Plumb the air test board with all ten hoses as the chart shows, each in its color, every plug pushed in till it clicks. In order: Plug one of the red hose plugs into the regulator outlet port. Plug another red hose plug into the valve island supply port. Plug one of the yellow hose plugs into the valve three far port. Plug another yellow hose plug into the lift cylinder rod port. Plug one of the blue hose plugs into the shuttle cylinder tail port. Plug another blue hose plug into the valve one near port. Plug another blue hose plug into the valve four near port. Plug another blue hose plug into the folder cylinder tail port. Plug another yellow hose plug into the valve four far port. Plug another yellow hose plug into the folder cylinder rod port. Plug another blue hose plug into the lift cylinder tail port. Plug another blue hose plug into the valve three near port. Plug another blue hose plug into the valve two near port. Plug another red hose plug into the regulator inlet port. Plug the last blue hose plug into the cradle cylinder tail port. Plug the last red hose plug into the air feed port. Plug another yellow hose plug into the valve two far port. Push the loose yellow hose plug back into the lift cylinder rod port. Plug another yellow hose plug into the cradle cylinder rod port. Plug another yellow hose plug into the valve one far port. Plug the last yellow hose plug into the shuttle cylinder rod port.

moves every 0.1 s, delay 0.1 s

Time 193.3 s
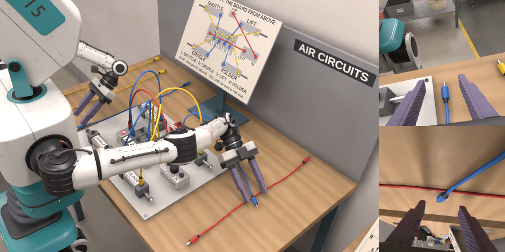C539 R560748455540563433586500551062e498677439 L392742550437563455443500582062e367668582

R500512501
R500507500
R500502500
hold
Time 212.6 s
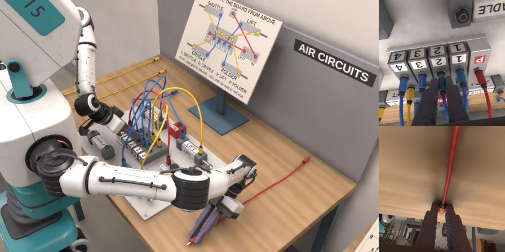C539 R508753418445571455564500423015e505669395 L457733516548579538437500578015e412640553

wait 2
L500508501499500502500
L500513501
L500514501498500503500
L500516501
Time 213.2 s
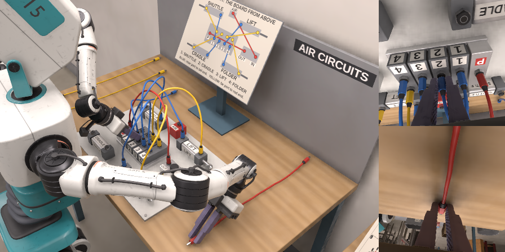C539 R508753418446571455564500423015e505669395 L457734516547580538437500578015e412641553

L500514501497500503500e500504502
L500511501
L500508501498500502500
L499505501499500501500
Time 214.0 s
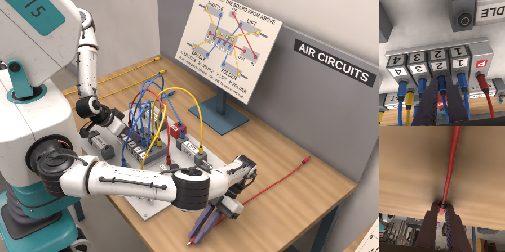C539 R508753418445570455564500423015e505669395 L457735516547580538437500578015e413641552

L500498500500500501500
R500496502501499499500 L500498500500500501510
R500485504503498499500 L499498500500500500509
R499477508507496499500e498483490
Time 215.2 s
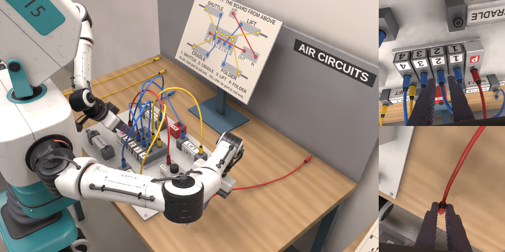C539 R506741431462589477583522448015e501661382 L451726513545582537437500578024e410636553

R499493516515491497500 L468468508490501513500e447484530
R499493516516490497500 L468475511489501515500
R499493515516490498500 L470483514490503516500
R499492515515491498500 L477491519493506515504
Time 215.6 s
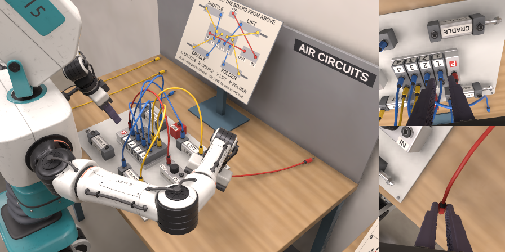C539 R506738438468594493590528467015e499661375 L438713517528593523439499579024e389630565

R499492515515491497500 L489498524499510514500
R499493515515490497500 L499501526503513512500
R499493515516490497500 L504502526505514510500
R498492515516491498500 L504502527506515509500
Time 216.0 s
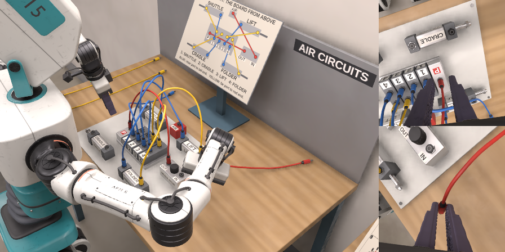C539 R505734444472595511595529488015e496662369 L434712527513597519454489588028e378635572

R498491515515491498500 L504502528507516509500
R498491516515490497500 L504501528507516509500
R498491516516490497500 L503501529506515509500
R497491516516491497500 L501500529506515508500
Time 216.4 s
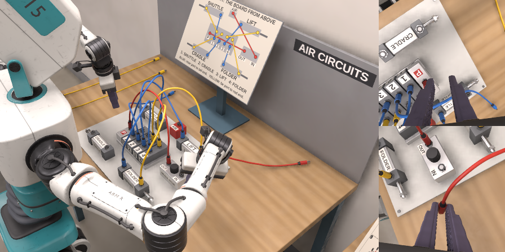C539 R505730451473592529596526509015e493663364 L436712540505596526478475594028e378637573

R496490516516491497500 L499500530506516508500e495500501
R496489516515490498500 L499500530506516509500
R497489517515490498500 L499499530507516509500
R496489518516491497500 L498499530507516508500
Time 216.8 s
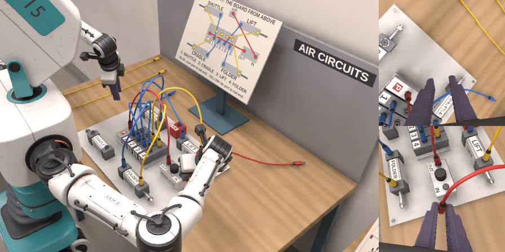C539 R503726458471584545594517528015e490665360 L435712553499594534505466594028e376638574

R495489518516491497500 L498500530506515508500
R494490518515491497500 L498500529506515509500
R494498519514492498500 L499500529506516509500
R493507518511493498500e503502505 L499500529506516509500
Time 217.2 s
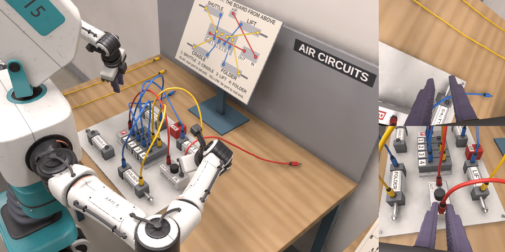C539 R501722467467574559590505544015e490666359 L435712566496590543532461586028e374640575

R494517514506496499500e506502507 L499501528506515509500
R495519509e505503506 L500502527506515508500
R497512504e503502503 L502502526506516508500
L503501526506516508500
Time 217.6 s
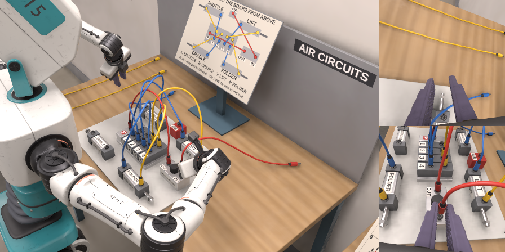C539 R498728472464569563587501549015e492668362 L435713578495586551556460572028e372641576

L504502525506516509500
L505505523506516509500
L507506521507516508500e502500499
L509506519506515508500
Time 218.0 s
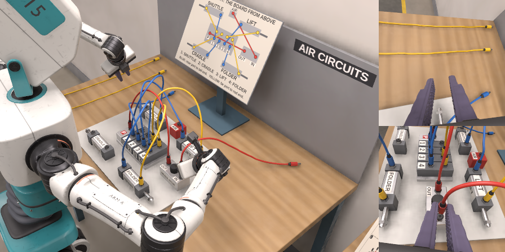C539 R498728472465569563587500548015e492668362 L437715589498580560577463552028e371642577

L511506518506515509500
L513509517506516509500
L516511515506516508500
L519511512506516508500
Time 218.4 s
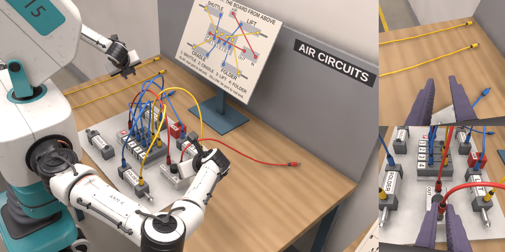C539 R498728472465569563587500548015e492668362 L442718597502574567591471529028e374642576

L521512510506516508500
L524514508506516508500e515514500
L527516506506515508500e518516499
L530518503505516509540e523512495
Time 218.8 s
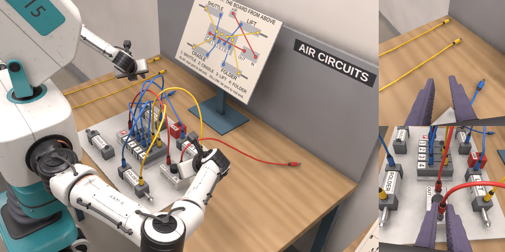C539 R498728472465569563587500548015e492668362 L452724601510569572598482504028e380646576

L533519501506516509540e523515495
L534520501506515508540e521521496
L533523503505514506540
R500500500 L531524507503510505540
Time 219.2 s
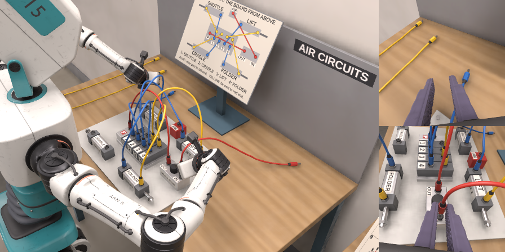C539 R498728472465569563587500548015e492668362 L466733602517564575598496480040e390654574

L525524511502505502540
L517520511501502500529
L508511506
hold
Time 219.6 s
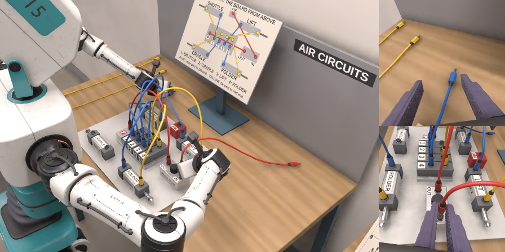C539 R498728472465569563587500548015e492668362 L476742606520563575596501473082e399662570

hold
hold
hold
hold
R500505500 L500500501499507500460e487502508
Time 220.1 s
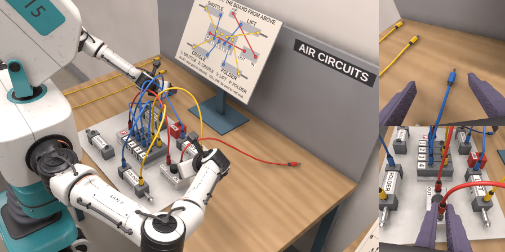C539 R498728472465569563587500548015e492668362 L476742606521563575596500473097e399662570

R500509500500500499500 L501501502499515500460
R499508500 L500501503500517500460
R499506500 L501500502500517500500e472501513
R501507500 L503502502500517500460
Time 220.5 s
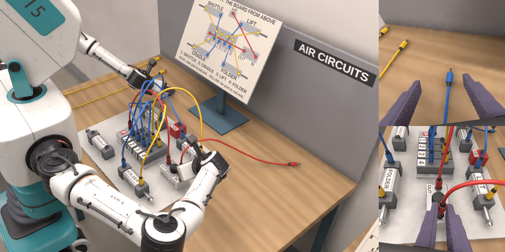C539 R498731472465570563587500548015e492668362 L476742607536563569589500454067e391662574

R501508500 L505505505500516499470e474508510
R500506500 L509508509500511499500e487510505
L513512511499506500500e501510500
L514514510
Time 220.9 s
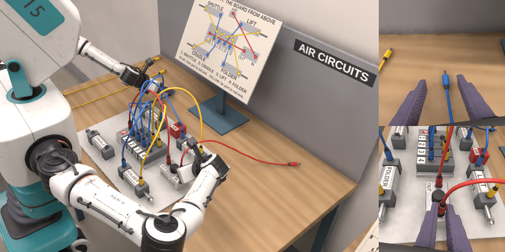C539 R498733472465569563588499548015e492669363 L479745610549563560578500437047e382665578

L511515508
L507514506
L505513504
L503507502
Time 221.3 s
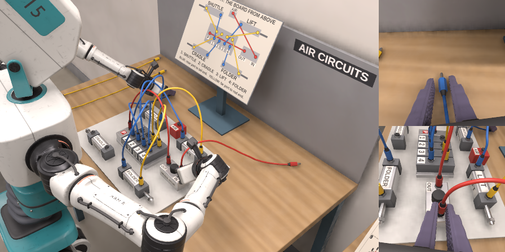C539 R498733472465569563587500548015e492669363 L484751613549564559577499436027e386669577

L501503501
hold
hold
L500502501500500500473
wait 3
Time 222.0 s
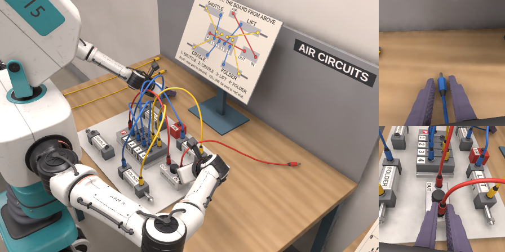C539 R498733472465569563587500548015e492669363 L484752613549563560577500436027e387671576

hold
hold
hold
hold
R500508500
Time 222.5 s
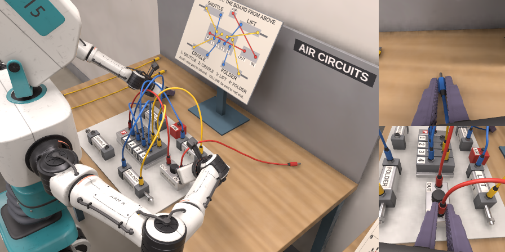C539 R498733472465569563587500548015e492669363 L484752613549563560577500437015e387671576

R500514500498500499500
R500515500497500499500
R500517500497500498500
R500516500
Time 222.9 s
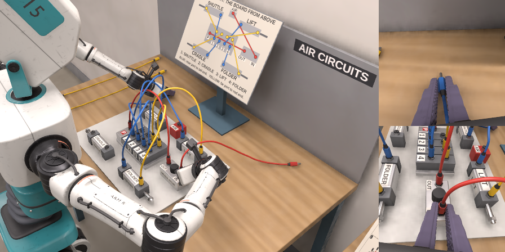C539 R498736472466570563588499548015e492669363 L484752613550563560577499437015e387671576

R500512500497500499500
R500509500498500500500
R500505499
R500502499499500500500
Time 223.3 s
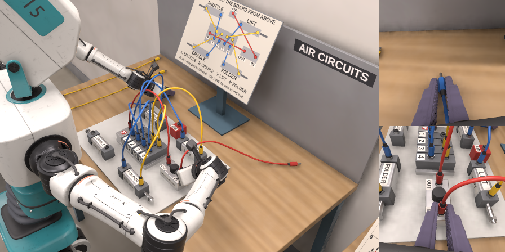C539 R498736472466570563587499548015e492670363 L484752613550563560577499437015e387671576

R500500499500500501500
R500499499
hold
R500499500500500500500
hold
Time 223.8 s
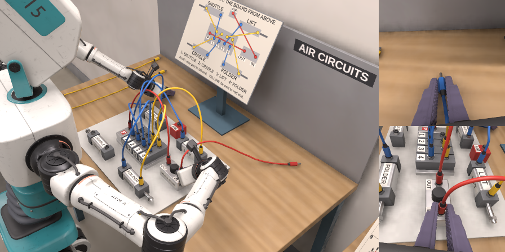C539 R498736472466569563588499548015e492670363 L484752613549563560577500437015e387671577

hold
R500499499500500500510 L493491494
R500499499500500500509 L486480486498499500500
L485469480494496501500
L487464474490494501500
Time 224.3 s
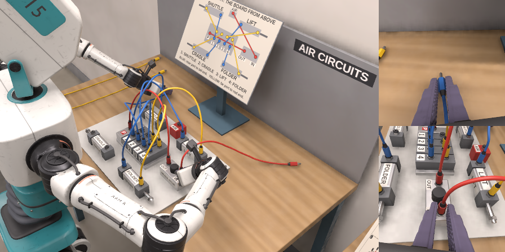C539 R498736472466569563588499548025e492670363 L480747609549565559578498437015e383668578

L490462471486492502500
R501499499 L489462469484491502500
R504488493 L487462468484491502500e492473498
R510477487500499499504 L484464469484491502500
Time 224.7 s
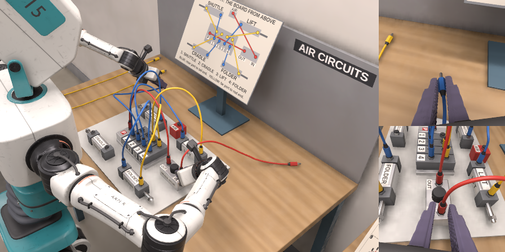C539 R499735471466569563588500548024e492670362 L475730596541577549585488448015e378657579

R520475487498497496500 L481466469483490502500
R532479492496495491500e506490508 L478469469483490502500e493492499
R539488497495493488500e512489517 L476471469483491502500e484488500
R542497499494491486500 L474474469483491502500e482484499
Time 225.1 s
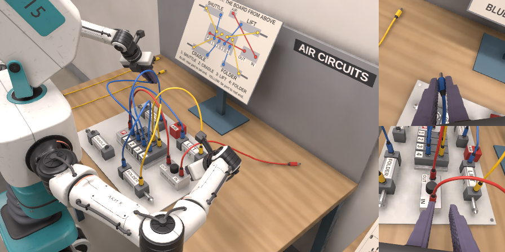C539 R509725467469575559585493553028e491667362 L466716582533588534591479465015e373650579

R540501501494491485500 L473476468483491502500
R539502503494492484500 L472479469483491502500
R537502504494492484500 L471482469483491502500
R535503505494491484500 L470485468483491502500
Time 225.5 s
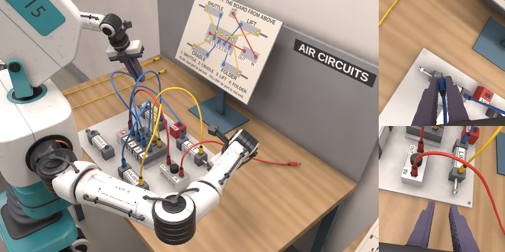C539 R527725467480585548573481565028e497664372 L454707569528595515595475483015e364645579

R533504506494491484500 L471488468483491502500
R530503507494492484500 L471491468483491502500e478501500
R529503508494492484500 L472494467483490502500
R527504508495492484500 L474497466483490502500
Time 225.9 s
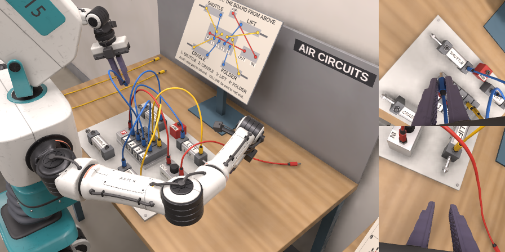C539 R541726470495592538558472576028e501661381 L442702555525597495597475503015e354646579

R526505509495492484500e504494516 L476501466483491502500
R525505510494492484500e504493518 L479505465483492502500
R524503511494492485500e504495519 L482508464483491502500
R523504511494491485500 L484512464483491502500
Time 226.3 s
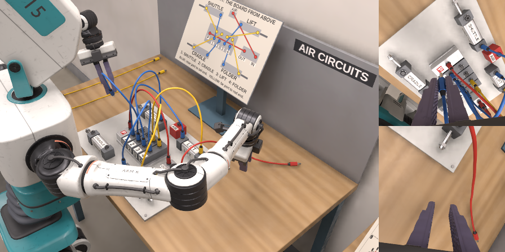C539 R552728474512595530540467586028e503659389 L432703540525594475596481522015e345650579

R523504512494491484500 L488516463483491502500
R522505513495492484500 L492519462483491502500
R523505513495492484500 L496523462484491501500
R524505513494492485500 L499526463485492501500
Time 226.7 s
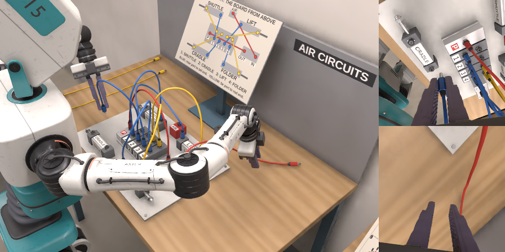C539 R563730479531592525521468593028e505659397 L427711524527586456592491539015e339657579

R523504514494491485500 L501528468487494501500e503508501
R524504514495491484500 L503528474491495500500
R525504514495492484500e500501516 L505527482496497500500
R526504513494492484500e500501519 L504525488499499500500
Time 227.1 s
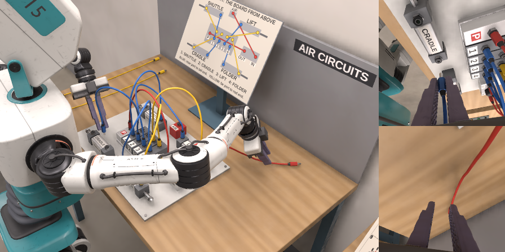C539 R573732485548585522501474597028e506660404 L428723510530578445588500548015e339661580

R528503514494491485500 L503515495
R529503514495491485534
R531502514495492484500
R532502514495492484500
